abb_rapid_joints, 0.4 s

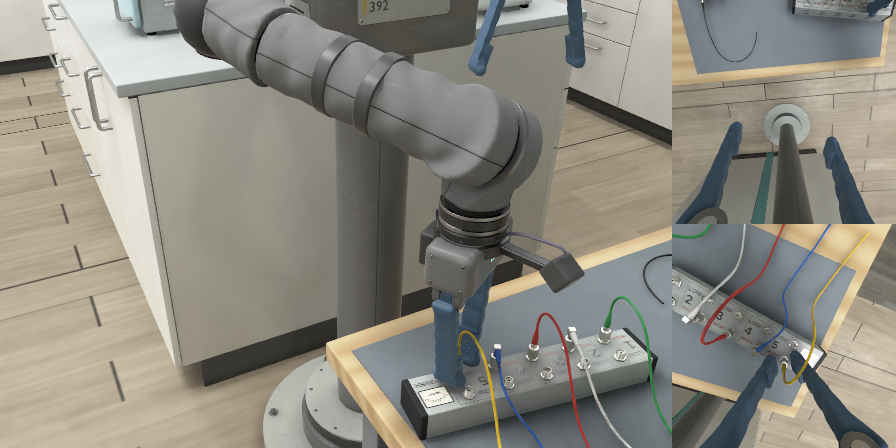R joints 91 30 -104 59 -111 94 -30, 676 -266 56, 0 0 -100, 51 -86 0, 20. L joints 113 19 -92 106 -102 109 -142, 416 2 262, 0 0 -100, -24 -97 0, 124. Camera 1103 -607 546, -77 37 -52, 43 90 -1
T_ROB_R: MoveAbsJ [91.3,29.7,-104.1,59.4,-110.6,94.5,-30.2], vmax, fine, tool0;
T_ROB_R: g_MoveTo 20.3;
T_ROB_L: MoveAbsJ [113.1,19.3,-91.9,106.5,-102.3,108.6,-142.0], vmax, fine, tool0;
T_ROB_L: g_MoveTo 124.0;

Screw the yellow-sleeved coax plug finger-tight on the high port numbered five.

T_ROB_R: MoveAbsJ [91.7,29.6,-104.9,59.5,-109.8,94.0,-40.9], vmax, fine, tool0;
T_ROB_R: g_MoveTo 0.3;
